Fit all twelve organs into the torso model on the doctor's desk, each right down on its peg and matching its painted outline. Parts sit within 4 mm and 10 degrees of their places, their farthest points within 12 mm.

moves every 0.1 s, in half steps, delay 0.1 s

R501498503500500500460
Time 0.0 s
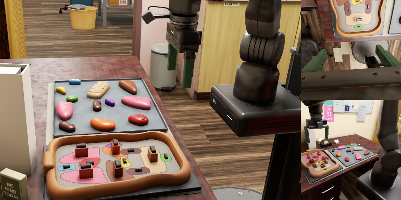C525 R521590479500600500476500597110e579488536

R501502504500500500460
R497508510500500500460
R491524527500500500470
R487544548500502500500
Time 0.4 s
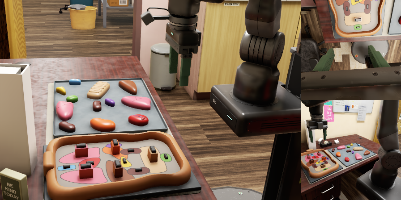C525 R520592480500600500476500597067e579488536

R478560575500504500500
R468568599
R463570614500504500500
R463572622500504500500
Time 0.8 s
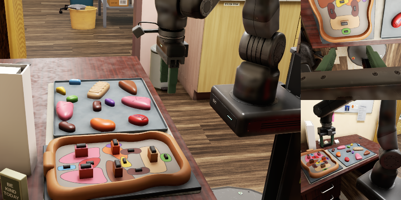C525 R516603495500600500477500597067e575488538

R461572626499504502500
R461572626499504502500
R462572624502504501500
R462572618502504501500
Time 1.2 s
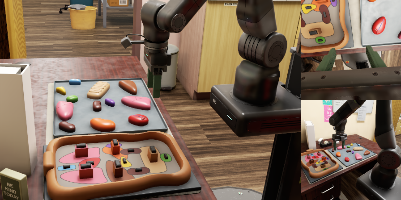C525 R506621525500600499481501598067e565491541

R467568601502504501500
R476562581502504501500
R485548554
R491528529
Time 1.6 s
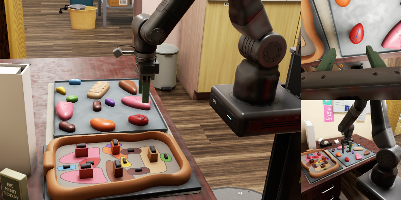C525 R500636545501600500484501599067e548497544

R497510510
hold
hold
hold
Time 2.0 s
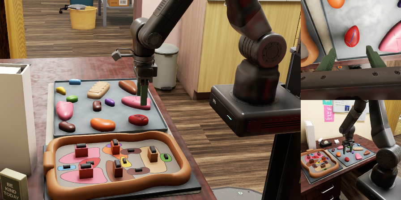C525 R499638547500600500484500599067e544499545

hold
R502498501
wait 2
R502502501
R502510501
R501526503
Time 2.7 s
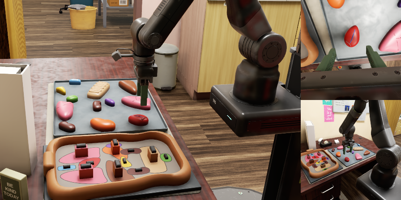C525 R499639547500600500484500599067e544499544

R499540504
R499546504
R499542504499502502500
R499528502
